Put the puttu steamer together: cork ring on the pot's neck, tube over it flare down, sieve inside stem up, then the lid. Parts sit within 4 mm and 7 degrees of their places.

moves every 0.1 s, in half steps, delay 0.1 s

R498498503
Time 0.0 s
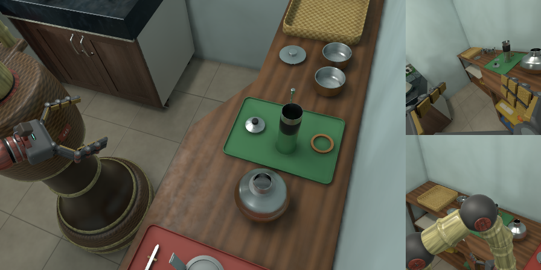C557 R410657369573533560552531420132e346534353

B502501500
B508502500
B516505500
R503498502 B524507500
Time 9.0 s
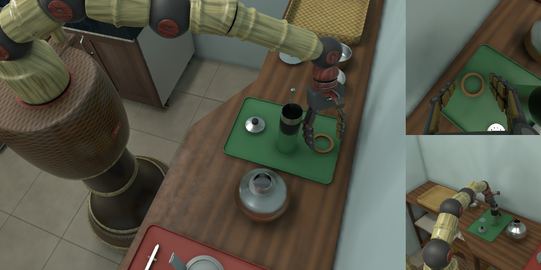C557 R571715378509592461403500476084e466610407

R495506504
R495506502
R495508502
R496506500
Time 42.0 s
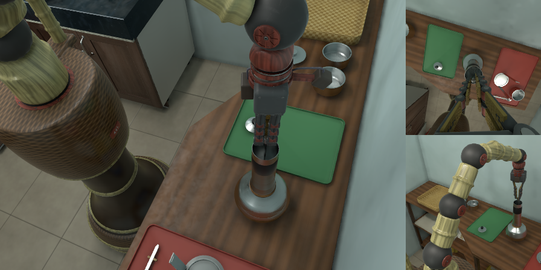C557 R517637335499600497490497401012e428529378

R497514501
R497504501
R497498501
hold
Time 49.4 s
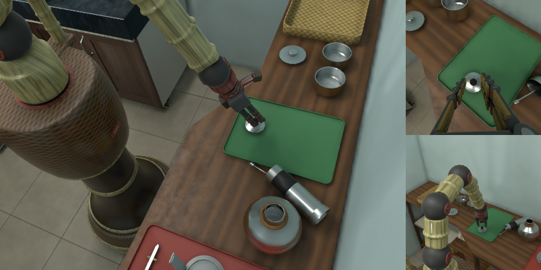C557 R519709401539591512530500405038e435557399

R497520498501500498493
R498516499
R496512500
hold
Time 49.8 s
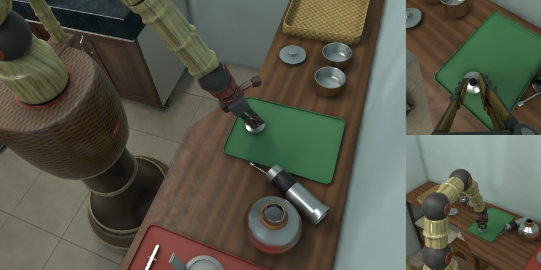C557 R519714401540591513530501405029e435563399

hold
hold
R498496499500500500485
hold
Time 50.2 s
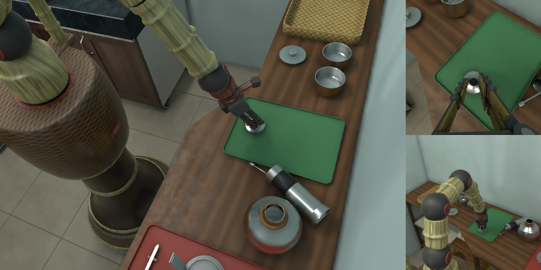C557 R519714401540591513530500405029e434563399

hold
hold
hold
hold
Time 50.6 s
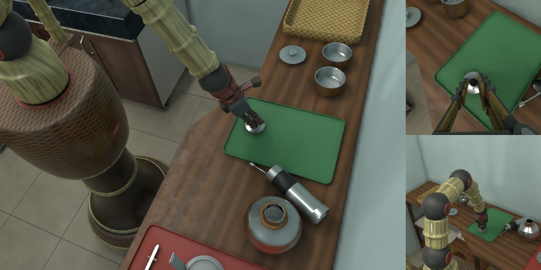C557 R519715401540591513530500405022e435563399

hold
hold
hold
hold
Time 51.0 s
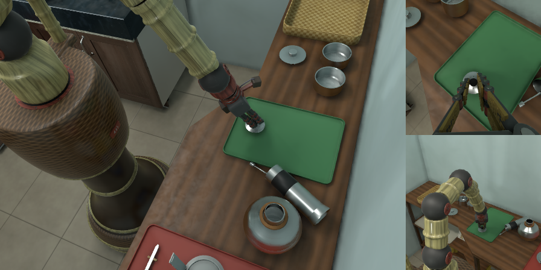C557 R519715401540591513530500405020e435563399

hold
hold
R497498498500500500512
hold
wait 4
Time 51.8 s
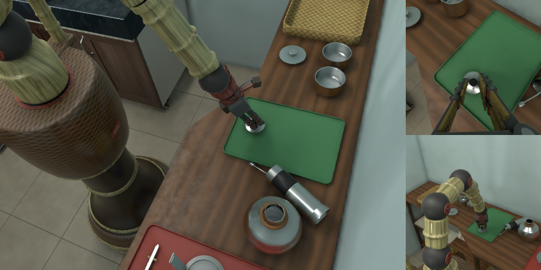C557 R519715400540591513530500405032e435563399

R497488501499504497500
R498472499499514497500
R497458496498524495500
R496452491498532495500
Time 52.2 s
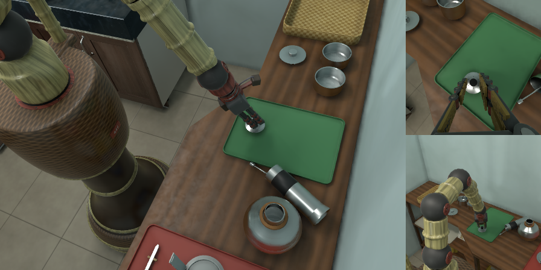C557 R519711400542590510524500403032e433562400

R494458483498534495500
R494470469498536495500
R493484455498536495497
R494494446498536492500
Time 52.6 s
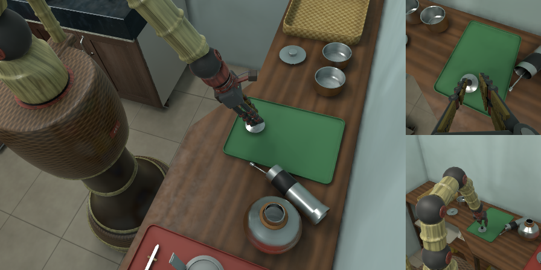C557 R518705396546589498499498400032e428556402

R491498442498536492500
R488498443497536494500
R489496441497538494500
R491498442497538494497
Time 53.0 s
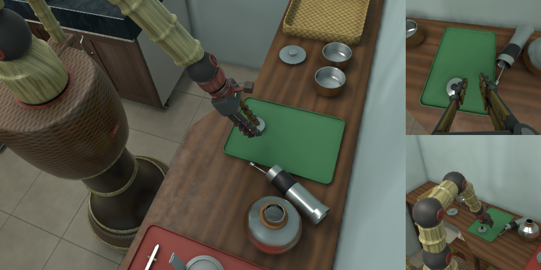C557 R517704384548586485474498404029e422560402

R491500442498536495497
R492498441497536494500
R489500441497536494500
R491504447498536492500
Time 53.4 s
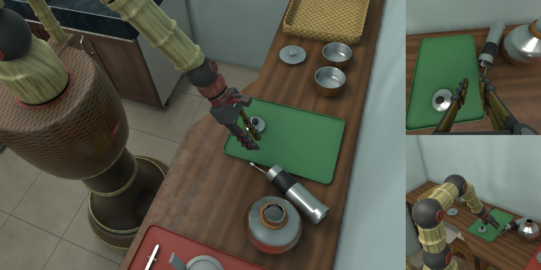C557 R516705374547584473452498412026e421563401

R493512455498532495500
R495526463497522496500
R500530472499512497500
R500530484
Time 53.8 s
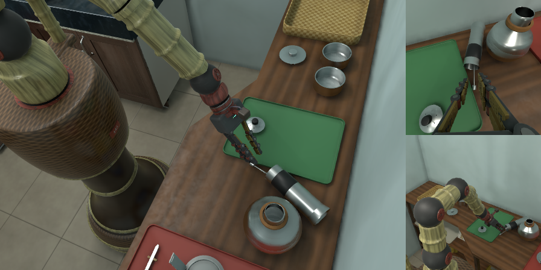C557 R515709364542582462433500426026e422568399

R498520492
R497508496498500499500
R497500498
hold
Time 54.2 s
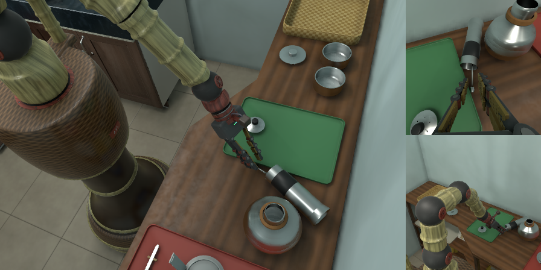C557 R515713362542582461432500426026e423573399

hold
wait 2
R498498499500500500496
R501500498
R502504497500500500494
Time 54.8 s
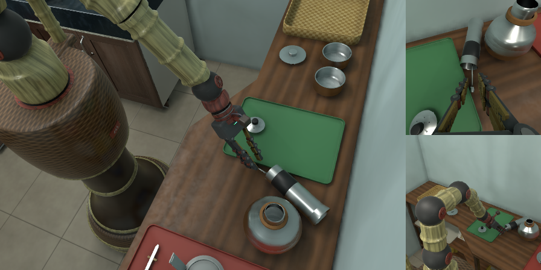C557 R515714362542582461432500426026e423573399

R504504493501502498500
R504504493501502498496
R503506495
R503506495
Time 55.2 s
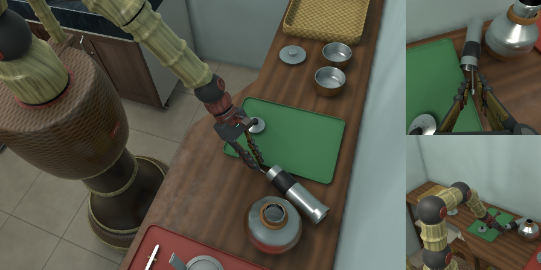C557 R516715361542582461432500427018e425574398

R505506496500502500500
R506504494501502498496
R503506495
R503504495
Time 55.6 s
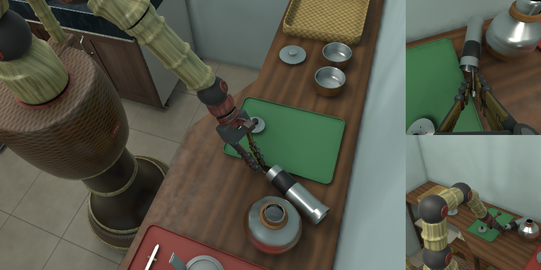C557 R518717360542582461431500428014e426576398

R502506497
R502506497500502500500
R499508497
R498508499500500500500
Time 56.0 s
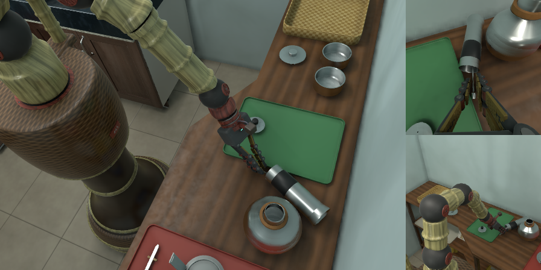C557 R519719359542582460430500428014e427578397

R497506498
R497504498
R497504498
R498504499
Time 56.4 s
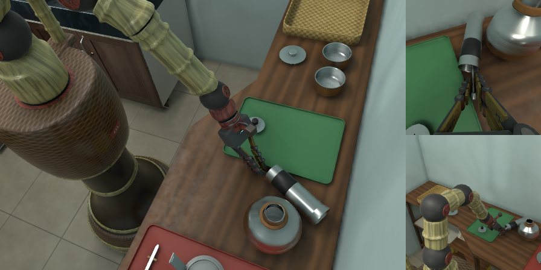C557 R519721359542582460431500428014e428580397

R498504499
R498498499
hold
hold
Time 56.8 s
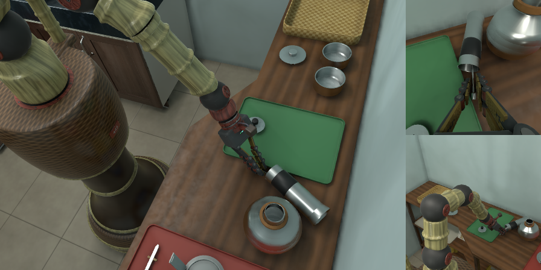C557 R519721359542582460431500428014e428580397

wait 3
R498496499
R498496499501500498486
hold
hold
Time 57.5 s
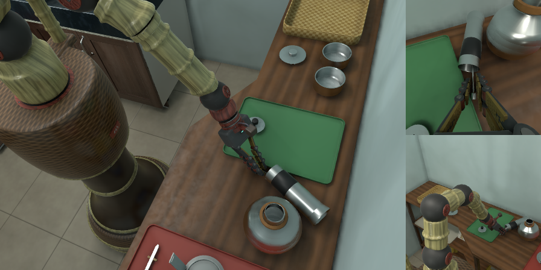C557 R519721359542582460431501428014e428580397

R496496500
hold
hold
hold
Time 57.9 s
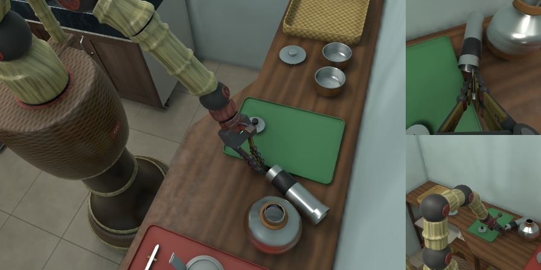C557 R519721359542582461431501428004e428580397

hold
hold
hold
hold
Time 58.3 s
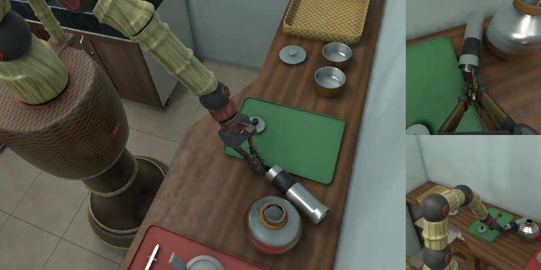C557 R519721359542582461431501428003e428580397

hold
R490494513503504504500
R482490529504510505500
R478484543508514507500
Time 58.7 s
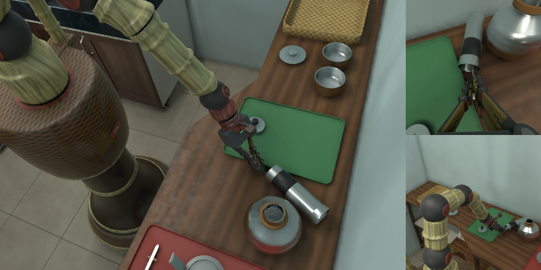C557 R519721360542582461431501428002e428580397

R475482548510514506500
R474484550510514506500
R471488548508512507500
R468492544
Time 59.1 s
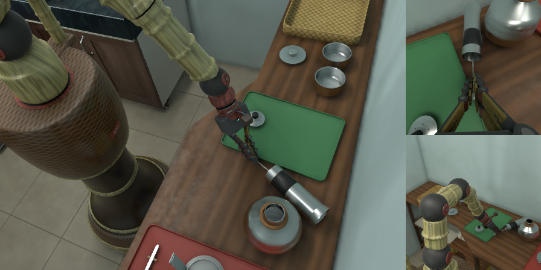C557 R514719370534586462423502436002e431573402

R466494540
R461490529502496508500
R461480517503490515500
R464474503504484525500
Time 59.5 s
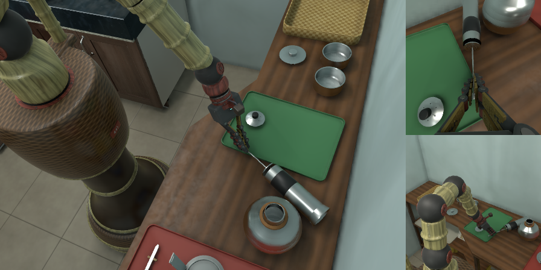C557 R507717379530588463422500437002e430568406

R464472494504480530500
R463468488505478532500
R459468486504478534500
R460466485504478534500
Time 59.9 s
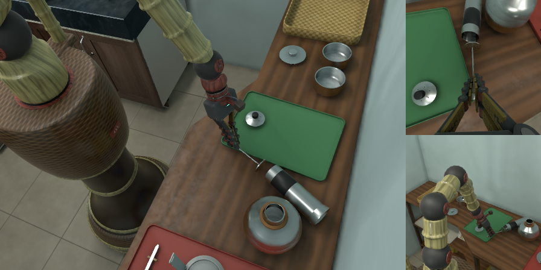C557 R500712379517593469433488427002e435557404

R461466483504478534500
R462466479505478532500
R463468477505478532500
R463470477504478534500
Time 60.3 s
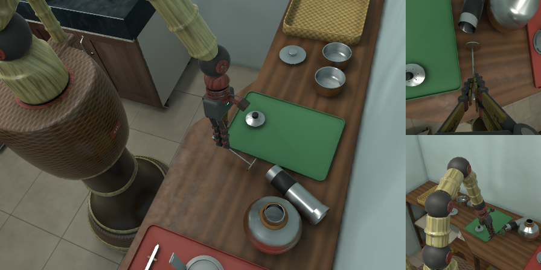C557 R494707376502596472447477418002e440549400

R464470475504478534500
R466470474505478532500
R466472474505478532500
R469474473503478531500
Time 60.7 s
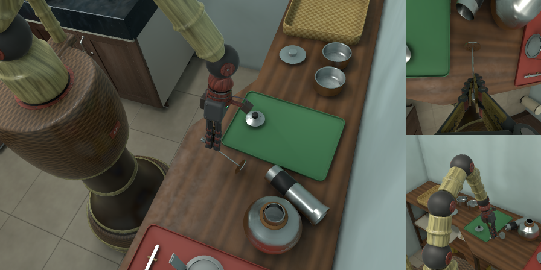C557 R485701371481595474469470410002e441547397

R470476472502478533500
R474476472502478533500
R475478475503478531500
R478480474503478531500
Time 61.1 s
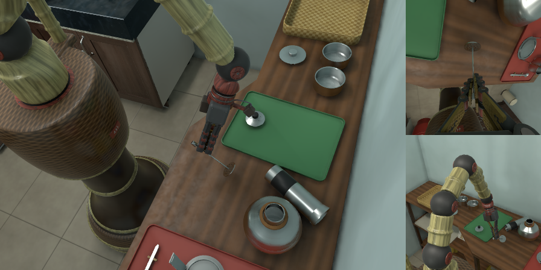C557 R480696365464589473492468406002e444549394

R480482475503478531500
R483486477503478531500
R486488476503478531500
R487490479503478531500
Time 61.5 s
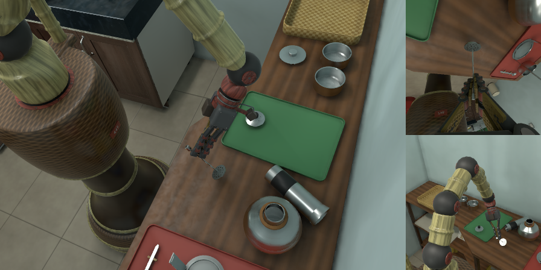C557 R476693360450580468514471405002e448553393

R491492479503478531500
R493496480503478531500
R496500482502478533500
R503502483503478531500
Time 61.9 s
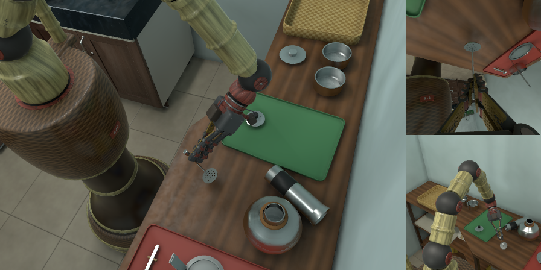C557 R474692356438568461534479408002e454561393

R505504487503478531500
R507508488503478531500
R510512490504478530500
R508514493503484523500
